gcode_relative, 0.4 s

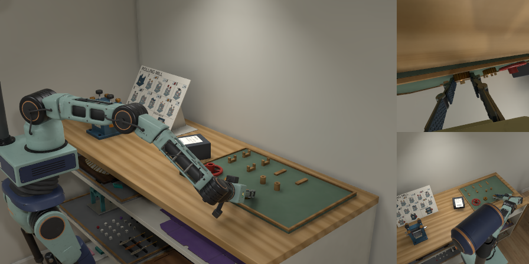R 536 -504 32, 83 34 -44, -38 92 0, 41. Base. Camera -519 -1542 830, 59 72 -36, 77 -63 -1

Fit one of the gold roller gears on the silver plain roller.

G91 G1 X-14.8 Y18.9 Z23.8 A0.0 B0.0 C0.2 S31.0
